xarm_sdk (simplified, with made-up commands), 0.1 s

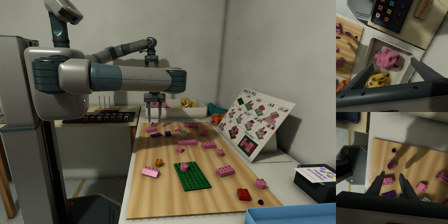R 489 118 66, -1 -1 -100, 99 -14 -1, 50. L 540 482 289, 0 0 -100, -35 94 0, 128. Base. Camera 279 -931 429, 26 92 -28, 96 -27 2
right.set_servo_cartesian([488.6, 117.7, 65.9, -179.7, 0.5, 81.9])
right.set_gripper_position(333)
left.set_servo_cartesian([539.6, 482.0, 289.0, -179.7, 0.0, -159.5])
left.set_gripper_position(850)
base.move(0.0, 0.0, 0.0)

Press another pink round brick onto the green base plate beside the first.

right.set_servo_cartesian([487.5, 141.7, 63.4, -180.2, 0.2, 77.0])
left.set_servo_cartesian([539.7, 481.9, 288.9, -179.7, -0.1, -159.4])
